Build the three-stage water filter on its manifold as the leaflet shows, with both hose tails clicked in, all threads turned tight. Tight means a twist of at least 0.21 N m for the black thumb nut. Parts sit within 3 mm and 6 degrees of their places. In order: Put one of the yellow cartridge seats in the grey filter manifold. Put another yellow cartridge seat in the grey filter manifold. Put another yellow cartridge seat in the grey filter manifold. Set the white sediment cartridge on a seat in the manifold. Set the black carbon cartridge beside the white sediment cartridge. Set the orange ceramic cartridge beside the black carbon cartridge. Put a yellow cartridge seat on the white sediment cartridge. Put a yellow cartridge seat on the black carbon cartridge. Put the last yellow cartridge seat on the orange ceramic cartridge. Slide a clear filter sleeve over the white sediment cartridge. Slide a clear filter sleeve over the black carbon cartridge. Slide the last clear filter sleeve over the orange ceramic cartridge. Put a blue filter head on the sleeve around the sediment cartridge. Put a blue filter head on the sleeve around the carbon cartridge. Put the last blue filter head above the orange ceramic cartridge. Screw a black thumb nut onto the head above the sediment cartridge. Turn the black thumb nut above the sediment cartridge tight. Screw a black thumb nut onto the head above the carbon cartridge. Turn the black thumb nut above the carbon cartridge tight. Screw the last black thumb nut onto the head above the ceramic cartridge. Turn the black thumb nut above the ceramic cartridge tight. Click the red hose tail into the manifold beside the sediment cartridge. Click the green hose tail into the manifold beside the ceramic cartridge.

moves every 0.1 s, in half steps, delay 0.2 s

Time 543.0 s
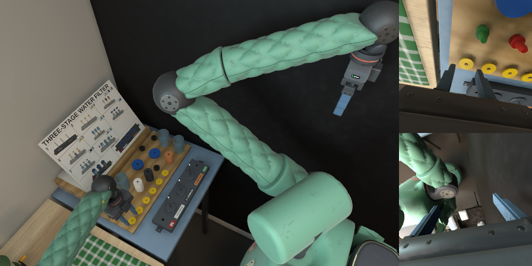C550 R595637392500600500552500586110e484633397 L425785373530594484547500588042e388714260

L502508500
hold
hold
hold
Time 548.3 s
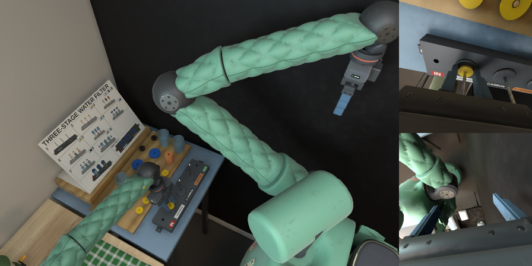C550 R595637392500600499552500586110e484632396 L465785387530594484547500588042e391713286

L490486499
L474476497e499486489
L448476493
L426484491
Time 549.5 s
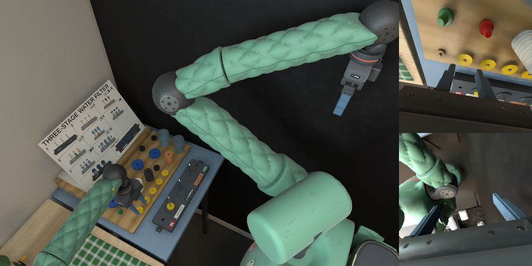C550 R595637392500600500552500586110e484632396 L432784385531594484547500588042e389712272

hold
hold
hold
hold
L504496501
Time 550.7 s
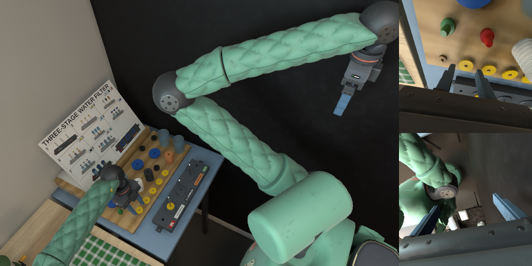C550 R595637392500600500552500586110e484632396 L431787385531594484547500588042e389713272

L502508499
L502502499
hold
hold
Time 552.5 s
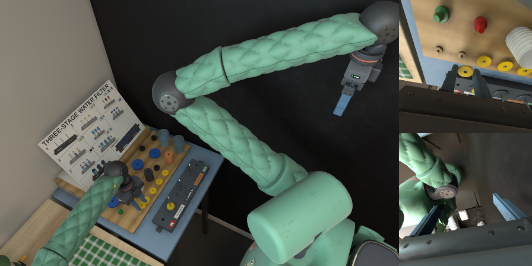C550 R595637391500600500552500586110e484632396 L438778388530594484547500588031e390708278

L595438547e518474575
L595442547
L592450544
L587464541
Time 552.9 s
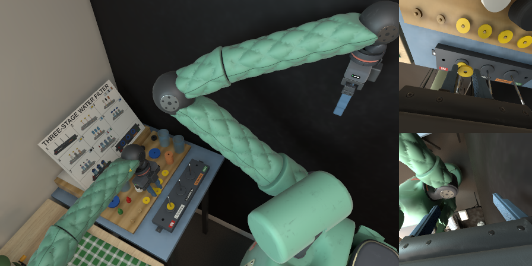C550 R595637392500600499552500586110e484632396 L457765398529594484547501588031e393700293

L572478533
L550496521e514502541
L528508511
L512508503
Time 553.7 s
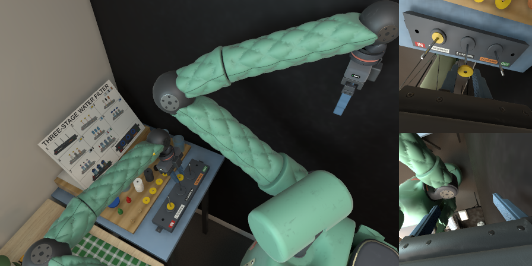C550 R595637392500600499552501586110e484632396 L475760407530594484547501588031e398698307

hold
L499498496
hold
L499498496
hold
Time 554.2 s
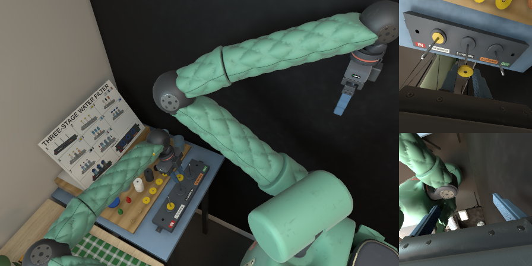C550 R595637392500600499552501586110e484632396 L475760407530594484547501588031e398698306

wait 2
L500504498
L500510498
L500514498
L500516498502500500500
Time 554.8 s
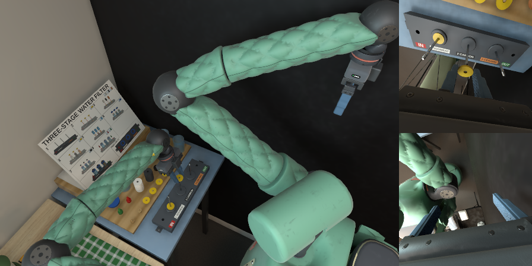C550 R595637392500600499552501586110e484632396 L475761407530594484547501588031e398699306

L500528498
L500542498
L502562499
L500574498e499542504
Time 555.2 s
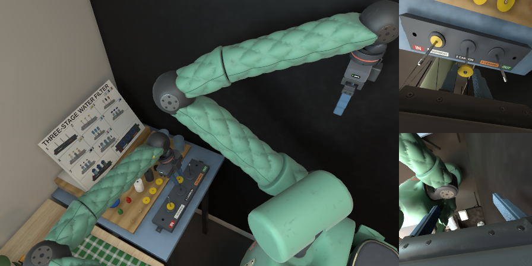C550 R595637392500600499552501586110e484632396 L475767407530594484547500588031e397703307

Re486518505 L501570496
L500554498
L502534499
L503524497
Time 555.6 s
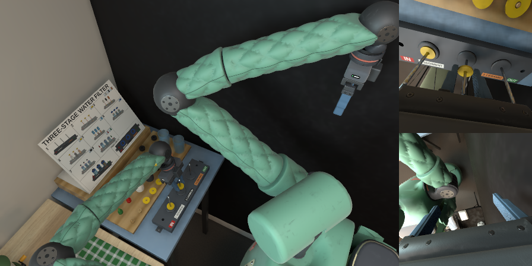C550 R595637392500600499552501586110e484632396 L475781407530594484547500588031e397709308

hold
L500500498
hold
hold
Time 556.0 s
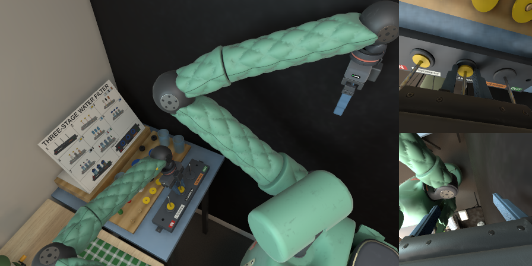C550 R595637392500600499552501586110e484632396 L475785407530594484547500588031e397711308

L500496498500500500511
hold
hold
hold
L503488497
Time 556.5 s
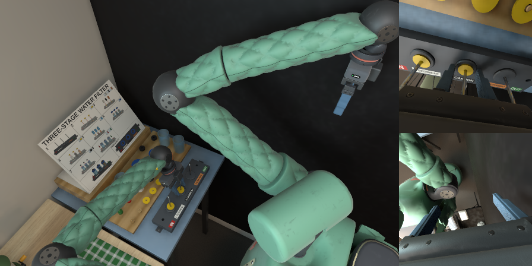C550 R595637392500600499552501586110e484632396 L475785407530594484547500588042e397711308

L502470499
L500446498
L500424498
L491408496
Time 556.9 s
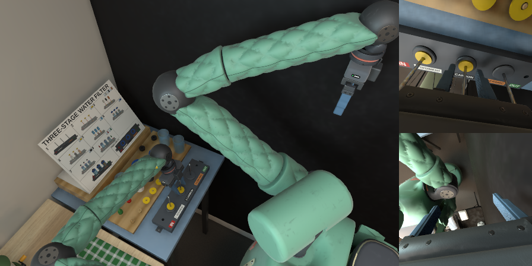C550 R595637392500600499552501586110e484632396 L475780407530594484547500588042e397708308

L476402490
L449422483
L418460475e481492444
L396504469e479510437
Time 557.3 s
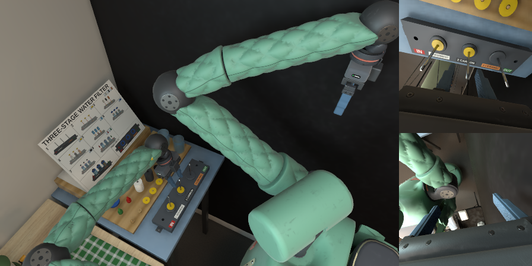C550 R595637392500600499552501586110e484632396 L470762405529594484547500588042e396700303

L395532467
L401550468
L414564474
L433570479500500500500
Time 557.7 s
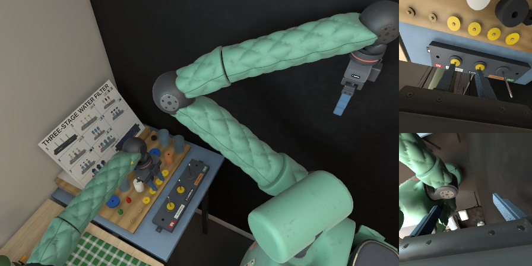C550 R595637392500600499552500586110e484632396 L449767399530594484547500588042e392703289

L452568486e494542482
L471558491e498530493
L489540495e500526502
L497524497e501522504
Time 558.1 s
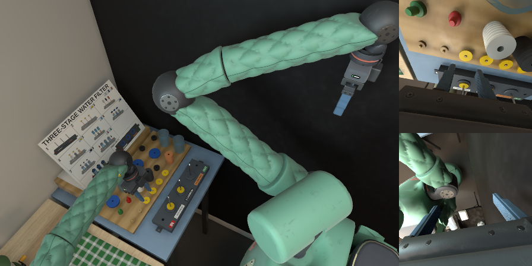C550 R595637392500600500552500586110e484632396 L437781396530594484547500588042e390710284

hold
hold
hold
hold
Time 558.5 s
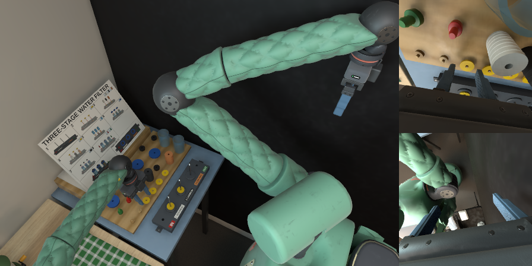C550 R595637392500600499552500586110e484633396 L437784396530594484547500588042e390712284

hold
L502498500
L503498503
hold
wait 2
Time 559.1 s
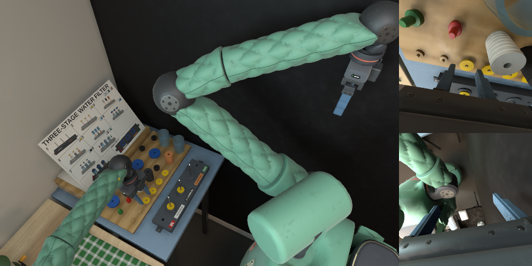C550 R595637392500600500552500586110e484633396 L437784396530594484547500588042e390712284

L502510499
L502522499
L502524499
L502516499
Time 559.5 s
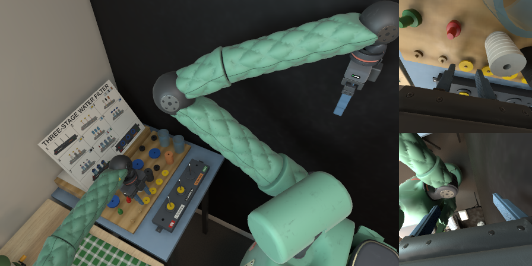C550 R595637392500600500552500586110e484633396 L437787396530594484547500588042e390714284

L502508499
hold
hold
hold
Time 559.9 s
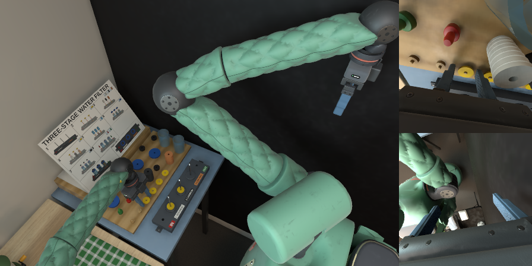C550 R595637392500600500552500586110e484633396 L437789396530594484547500588042e390715284

L502496500500500500486
hold
hold
hold
L504488499
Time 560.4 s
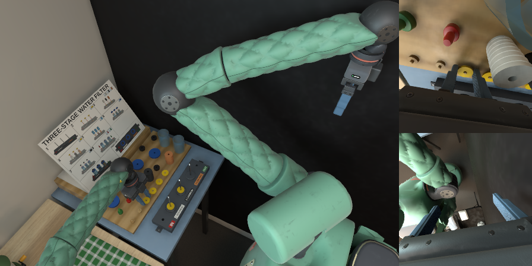C550 R595637392500600499552500586110e484633396 L437789396530594484547500588031e390715284

L506474501
L518456509
L538446522
L557440535e512474551
L571438545e517472564
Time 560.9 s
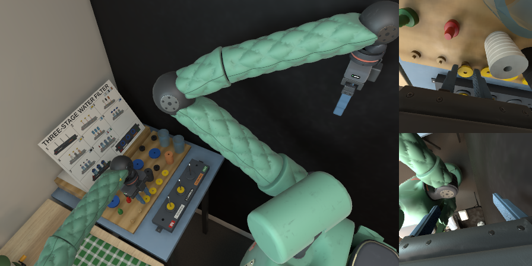C550 R595637392500600500552500586110e484633396 L439784397530594485547500589031e391712287

L580440550e521474571
L588444551e524478574
L588444551
L587446553
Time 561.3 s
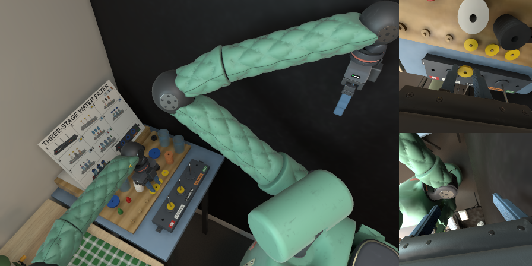C550 R595637392500600499552500586110e484632396 L453772407530594484547500588031e395705300

L586452551
L588458551
L581468548e535486571
L568480540
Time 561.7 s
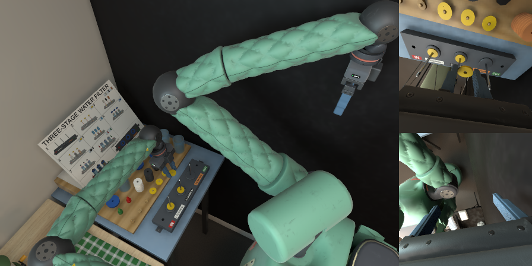C550 R595637392500600499552501586110e484632396 L471762418530594484547500588031e401701316

L552492530
L531506514
L515510506
hold
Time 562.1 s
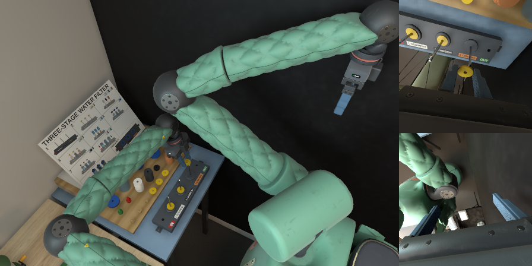C550 R595637392500600499552501586110e484632396 L484759426530594484547500588031e407699325

hold
hold
hold
hold
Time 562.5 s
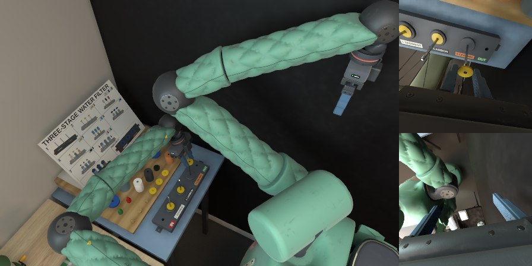C550 R595637392500600499552500586110e484632396 L485761427530594484547500588031e407700326

hold
L500496494
hold
hold
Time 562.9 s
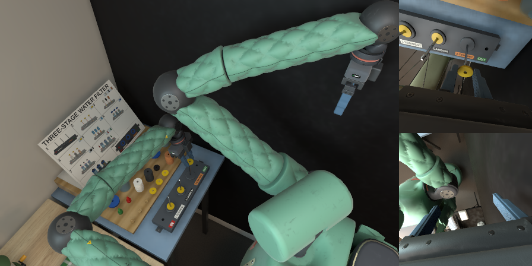C550 R595637392500600499552501586110e484632396 L485761427530594484547500588031e407700326

hold
hold
L500504498
L500510498
L500514498
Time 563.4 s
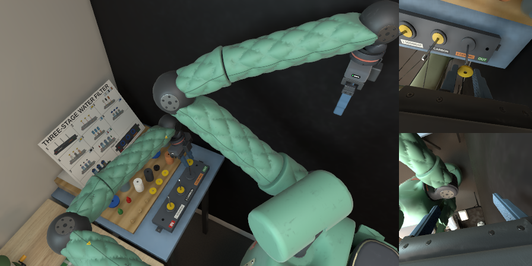C550 R595637392500600499552501586110e484632396 L485761426530594484547500588031e407700326

L501518496
L501530496
L501544496
L500560498
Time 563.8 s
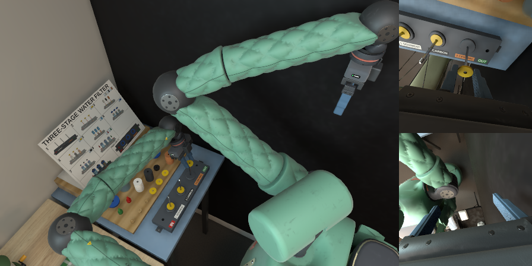C550 R595637392500600499552501586110e484632396 L485764426530594484547500588031e407703326

L500570498
L500568498e502538507
Re488522505 L500554498e503532505
L501536496
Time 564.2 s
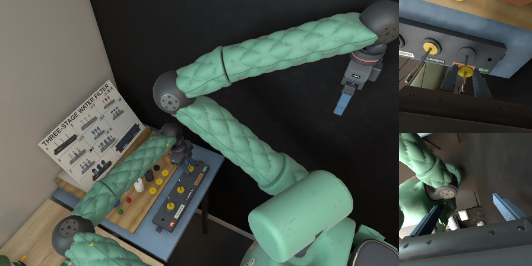C550 R595637392500600499552501586110e484633396 L485778426530594484547500588031e407710327

L501518496
L501506496
L500500498
hold
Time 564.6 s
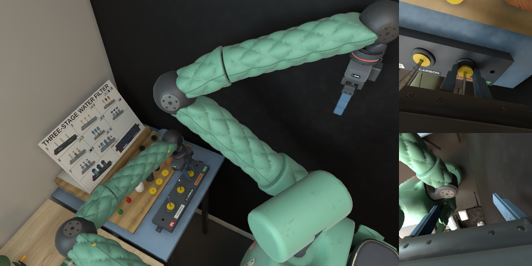C550 R595637392500600499552501586110e484633396 L485785426530594484547500588031e407713327

hold
L501496496500500500514
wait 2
L500498498
L499496498
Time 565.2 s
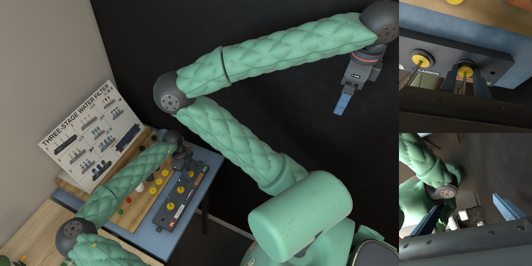C550 R595637392500600499552501586110e484633396 L485785426530594484547500588042e407713327

L493482496501500502500
L479466493502500507500
L454456486506500510500
L429458480507500512500
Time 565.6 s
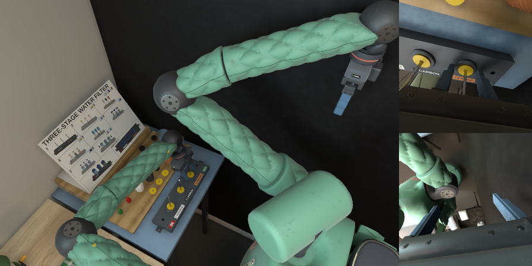C550 R595637392500600499552501586110e484633396 L484783426529594485547500588045e406710326

L404462473509500515500
L393470468508500517500e472466439
L386476469508500517500e473466435
L386480469508500517500
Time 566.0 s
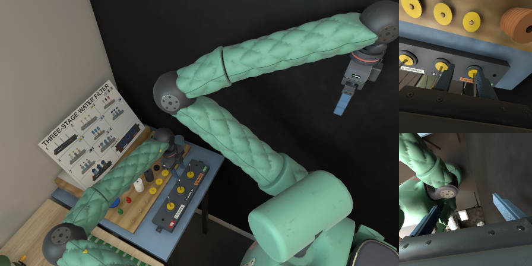C550 R595637392500600499552501586110e484632396 L468776422521597490547500588045e401702314

L386486469508500518500
L390486470510500519500
L404490473508500517500
L419494477507500512500
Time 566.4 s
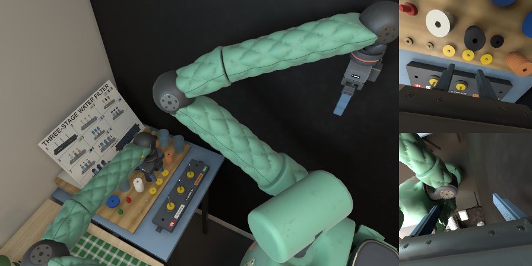C550 R595637392500600499552501586110e484632396 L444772416509600495547500589045e396697301

L442498483504500509500
L464500489502500507500
L485500494
L496498499
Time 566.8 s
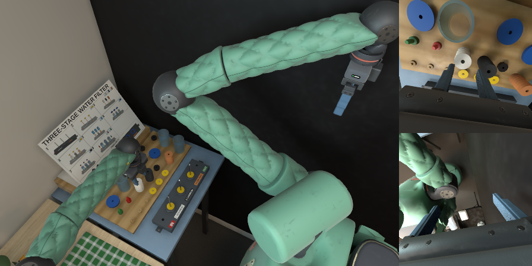C550 R595637392500600500552500586110e484632396 L429772412501600500547500588045e394695293

hold
hold
hold
hold
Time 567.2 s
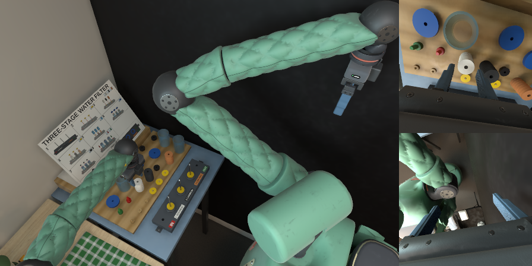C550 R595637392500600499552500586110e484632396 L428772412500600500546500589045e394695293

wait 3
L502514500
L502530500
L502542500e499526510
L500540500
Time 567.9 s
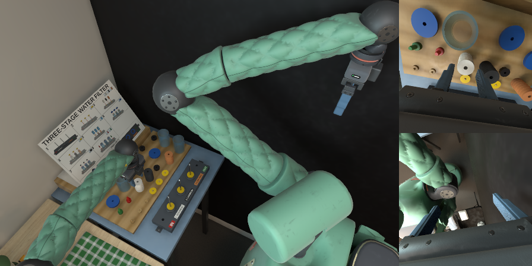C550 R595637392500600499552500586110e484632396 L428775412500600500547500589045e394697293

L500532498
L502520499
L502506499
hold
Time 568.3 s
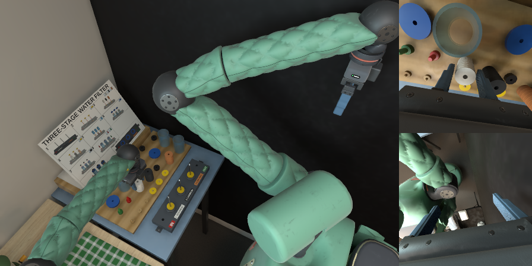C550 R595637392500600499552500586110e484632396 L428782412500600500547500589045e393700294

hold
hold
L500498498500500500489
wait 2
L502496499
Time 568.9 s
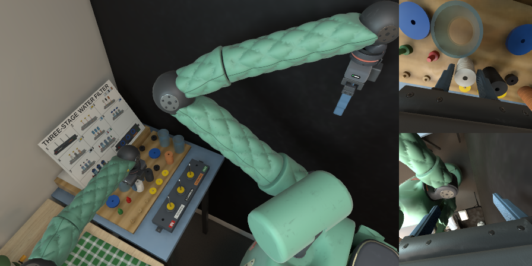C550 R595637392500600499552500586110e484632396 L428783412500600500547500589045e393701294

L504486499
L507470498
L515450489
L530436479
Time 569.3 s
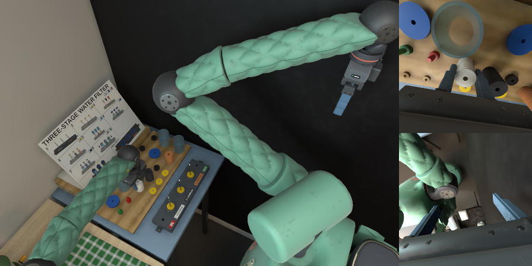C550 R595637392500600499552500586110e484632396 L428781412500600500547500589038e394699294

L548426467
L565422457e501458480
L573426450e502458478
L578428446e503460480
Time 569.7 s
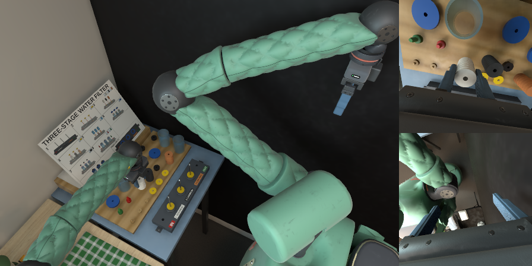C550 R595637392500600499552500586110e484632396 L435769408500600500546500589038e394691290

L582436445e501468480
L585442443e504468485
L579456448e503476488
L572470452e502484492
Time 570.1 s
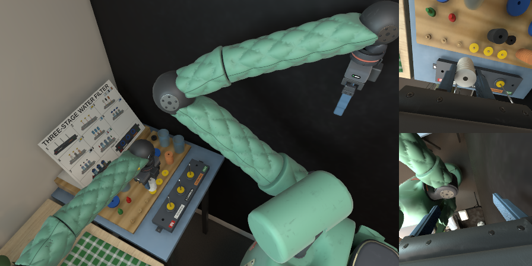C550 R595637392500600499552500586110e484632396 L451755397499600500547500589038e395682285

L555488464e499494496
L533506477500500498500
L517510490
L507506496
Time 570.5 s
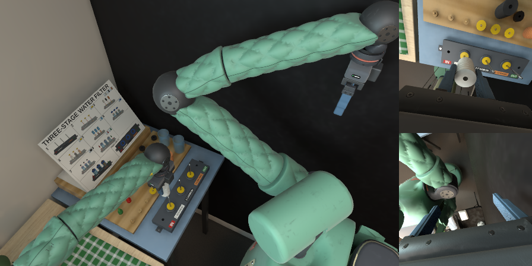C550 R595637392500600499552500586110e484632396 L463750388500600500547500588038e395679284

L502500499
hold
hold
L502504499
